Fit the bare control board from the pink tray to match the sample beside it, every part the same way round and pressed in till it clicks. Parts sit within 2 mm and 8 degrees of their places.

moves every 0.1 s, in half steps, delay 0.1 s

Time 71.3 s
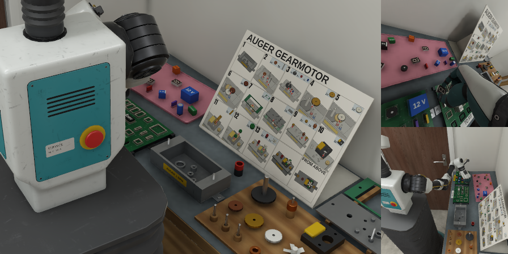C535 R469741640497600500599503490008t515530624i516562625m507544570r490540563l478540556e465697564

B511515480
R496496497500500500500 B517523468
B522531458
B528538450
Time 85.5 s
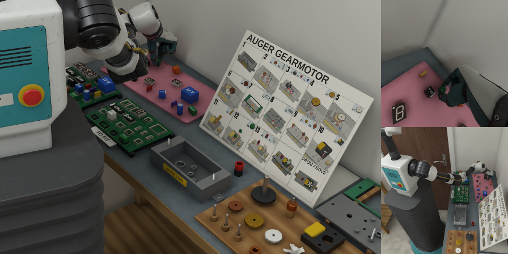C535 R493751694500600500551500586004t515533624i516560625m506544570r490541562l478539556e476698591

R484442461500462500500
R473450444500448500500
R466464432500434500500
R460478426499426503500
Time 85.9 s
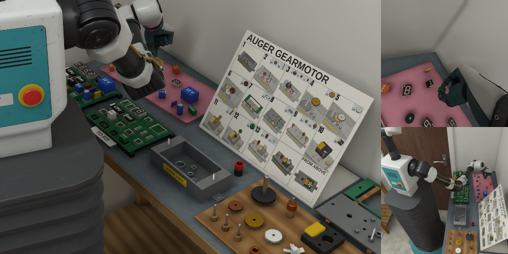C535 R489742684501600500520500598004t515533624i516560626m506544570r490541562l478539556e489703580

R459490422499422503500
R458494420499422503500
R458498420500422500500
R457496423500420500500
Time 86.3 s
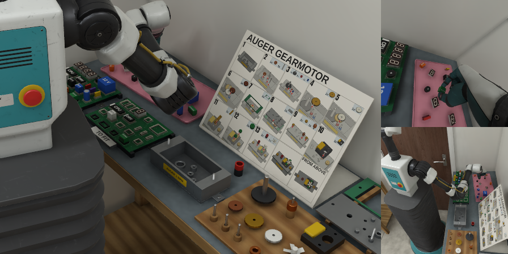C535 R481741668501600500466500594004t515533624i516560625m506544570r490541562l478539556e508700568

R458496425498422501500
R459496424499422503500
R459498424499422503500
R459498424498422501500
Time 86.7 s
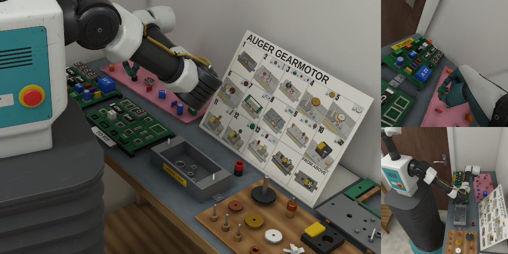C535 R472741653501600501422500563004t515533624i516560625m506544570r490541562l478539556e519692564

R458498425498422501500
R458496425498422501500
R460496426498424501500
R460496426499424503500
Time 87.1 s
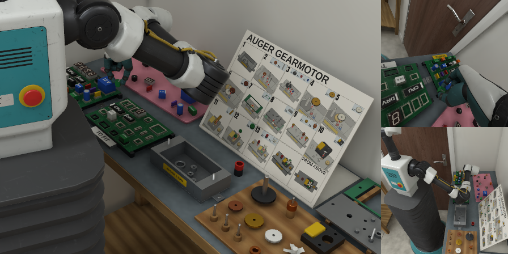C535 R464741637501600500401501513004t515533624i516560625m506544570r490541562l478539556e521690564

R459498424498422501500
R458498425498422501500
R460502430498426501500
R464508438500434500500
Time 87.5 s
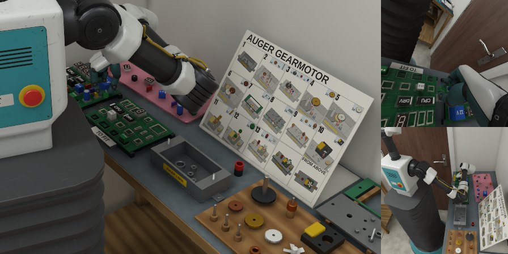C535 R457741622500600501408500461004t515533624i516560625m506544570r490541562l478539556e513698564

R471522452500450500500
R481534469500468500500
R490534485497484499500
R497526495
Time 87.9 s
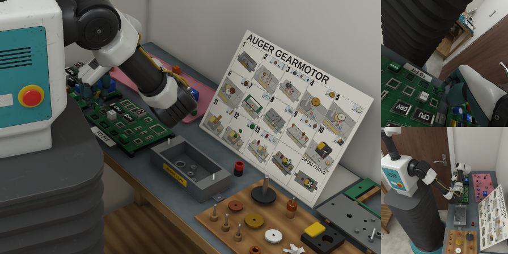C535 R453747615500600501421500438004t515533624i516560626m506544570r490541562l478539556e502707561

R497512499
hold
hold
hold
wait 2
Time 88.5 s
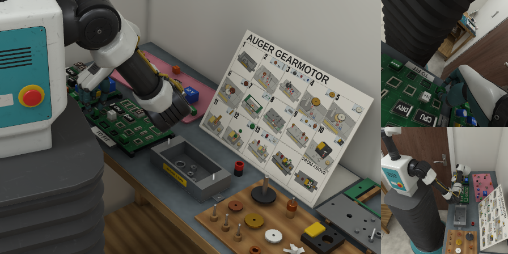C535 R453749615500600500422500438004t515533624i516560625m506544570r490541562l478539556e500708561

hold
R499498503
hold
hold
R497498499
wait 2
R496500497501500502500
R496504495503502505500
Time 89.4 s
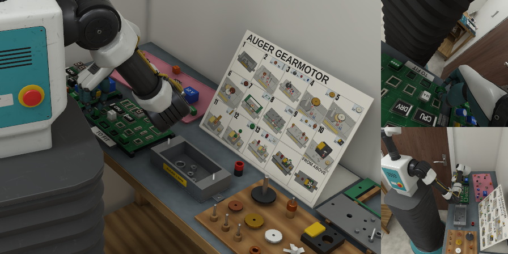C535 R453749615500600500421500438004t515533624i516560625m506544570r490541562l478539556e500709561

R496506495
R498506496
R497506499
R497506499
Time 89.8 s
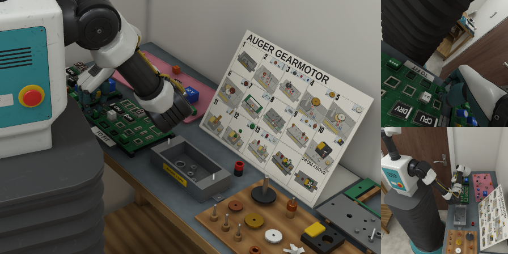C535 R452751614498600501421499439004t515533624i516560625m506544570r490541562l478539556e501709560

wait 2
Rt501502499i500498499
Rt500501500i500499500
R498498501t500499500i500501500
R498494501t500497500i500503500
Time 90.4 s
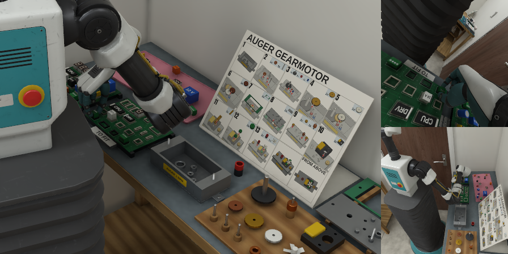C535 R452751614498600501421499439005t515532624i516560625m506544570r490541562l478539556e501709560

R499484498t500496500i500504500
R500474500t500497500
R504470505499500498500t500499500i499503500m500500502r500500502l500500501
R510472511l500500502
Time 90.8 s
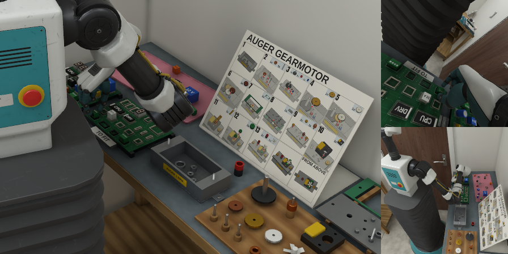C535 R452748615498600501421499439010t515529624i516563625m506544570r490541562l478539556e503707561

R513488514498500496500m500500502r500500502
R513502514m500500502r500500502l501500502
R506510508m500500502
R502510504m500500502
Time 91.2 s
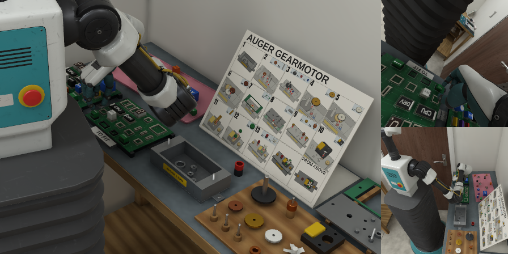C535 R455747617500600500421500439011t515529624i515565625m506544573r490541565l478539559e503706563

R500512500r500499501
R499512498
R502518499499500498500
R502522499i499501501
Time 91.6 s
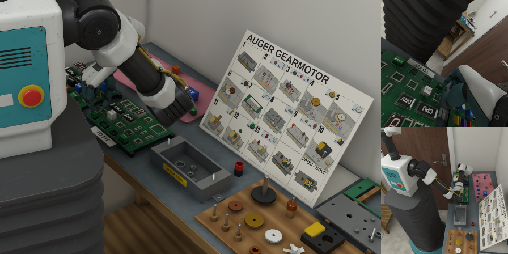C535 R455748617499600500421499439010t515529624i516564625m506544574r490540566l479539559e502706563

R504526500i499502501
R504528500
R505530502i499504502
hold
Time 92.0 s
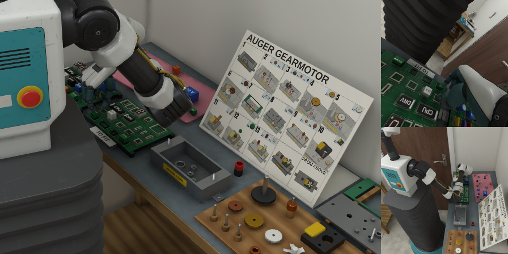C535 R455749617498600499421498438009t515529624i515562624m506544574r490540566l479539559e501707564

Ri499505502
Ri499506503
hold
R505520502i499506503
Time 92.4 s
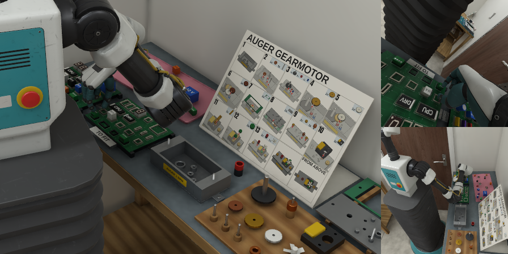C535 R455749617498600499421498438009t515529624i515563624m506544574r490540566l479539559e501707564

R503504501i499507502
R505492506503506496500i499507502
R507488514503512496500
R519486531503524496500t500493500i499509500
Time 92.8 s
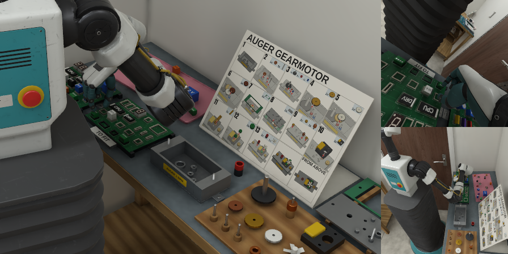C535 R456748619499600499420499440013t515529624i515569627m506544574r490540566l479539559e504705564

R532490553502540499500i500503498
R549494574500554500500
R557496588500562500500i501498499
R560496593502566499500
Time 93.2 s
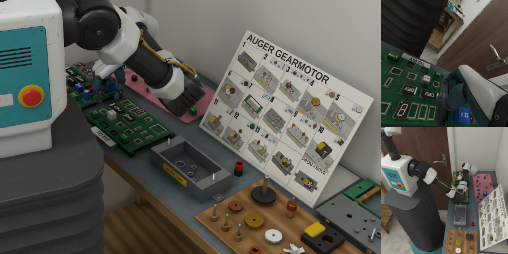C535 R464747631500600499406499466021t515522624i515572625m506544574r490540566l479539559e511698568

R559496596502566499500
R558498594502566499500
R561498595502566499500
R558498590502564499500
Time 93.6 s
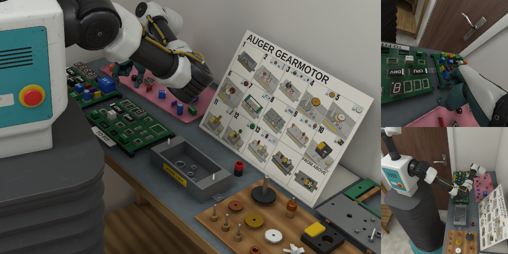C535 R476747650500600499401500512021t515522624i515572625m506544574r490540566l479539559e512693573

R553496583502560499500
R542500569502550499500
R529510548502534499500
R514516524502518499500
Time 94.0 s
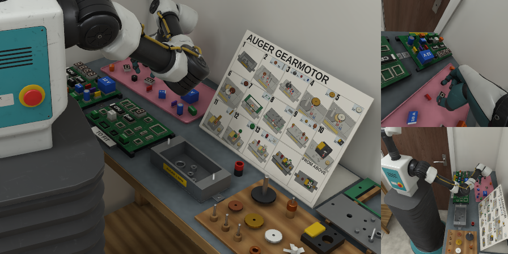C535 R486747666499600499413500549021t515522624i515572625m506544574r490540566l479539559e508692578

R503518507502508499500
R499514498
R498506496
hold
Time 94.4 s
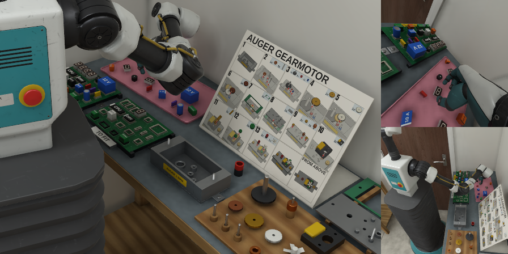C535 R488751669500600500416500554021t515522624i515572625m506544574r490540566l479539559e507694579

hold
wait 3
R498494496
hold
hold
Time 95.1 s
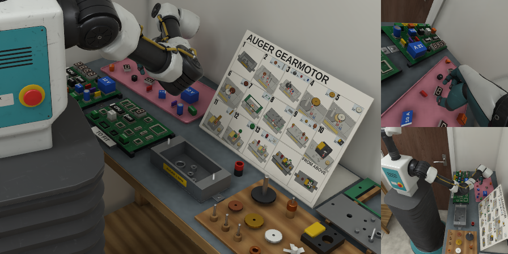C535 R488751668500600500415500553021t515522624i515572625m506544574r490540566l479539559e507694578

hold
R500506496
R499514494
R499518494
R498516496t500504500i500495500
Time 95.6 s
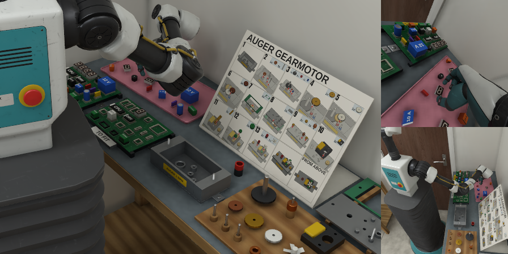C535 R488753668500600500415500553021t515522624i515572625m506544574r490540566l479539559e506694578

R498510496
R496504497t500504500i500495500
R499500498t500504500i500495500
Ri500495500
